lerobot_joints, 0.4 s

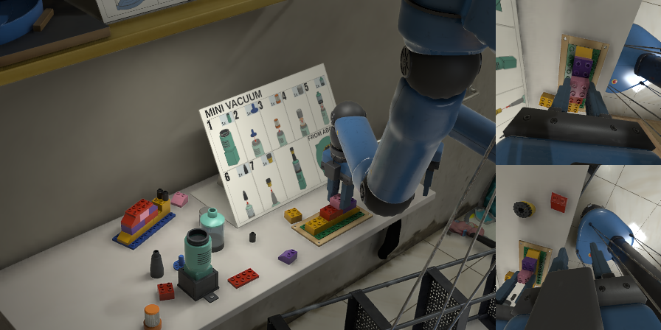R joints 8 -28 127 0 -99 65, 259 -239 92, 0 0 -100, -95 -30 0, 44. L joints -47 17 76 0 -93 124, 394 -119 62, 0 0 -100, -98 21 0, 30. Torso joints 717. Base. Camera -319 1255 1132, 49 -68 -54, -80 -60 3
{"right_j1.pos": 7.6, "right_j2.pos": -27.9, "right_j3.pos": 126.5, "right_j4.pos": 0.0, "right_j5.pos": -98.6, "right_j6.pos": 64.9, "right_grip.pos": 47, "left_j1.pos": -46.8, "left_j2.pos": 17.1, "left_j3.pos": 75.7, "left_j4.pos": 0.0, "left_j5.pos": -92.8, "left_j6.pos": 124.4, "left_grip.pos": 32, "t1.pos": 717.4, "forward.pos": 0.0, "left.pos": 0.0, "turn_left.pos": 0.0}

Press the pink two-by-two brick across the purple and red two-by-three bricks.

{"right_j1.pos": 7.7, "right_j2.pos": -27.8, "right_j3.pos": 126.7, "right_j4.pos": 0.0, "right_j5.pos": -98.9, "right_j6.pos": 64.8, "right_grip.pos": 47, "left_j1.pos": -46.8, "left_j2.pos": 16.7, "left_j3.pos": 75.9, "left_j4.pos": -0.1, "left_j5.pos": -92.6, "left_j6.pos": 125.0, "left_grip.pos": 47, "t1.pos": 715.9, "forward.pos": 0.0, "left.pos": -0.2, "turn_left.pos": 0.0}
